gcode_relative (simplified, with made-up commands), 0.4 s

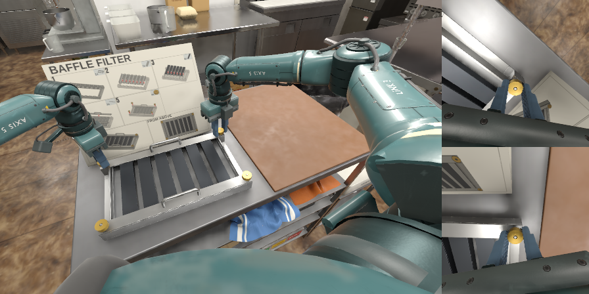R 534 -289 53, 0 0 -100, 12 -99 0, 26. L 586 73 58, 0 1 -100, 94 33 0, 24. Base. Head -30 46. Camera 99 -41 493, 60 -35 -72, -50 -87 0

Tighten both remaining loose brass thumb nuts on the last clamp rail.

T1 G91 G1 X0.4 Y-0.2 Z-0.2 A0.2 B0.3 C-51.6 S0.0
T2 G91 G1 X0.3 Y0.2 Z-0.9 A-0.5 B-0.4 C-51.6 S0.0
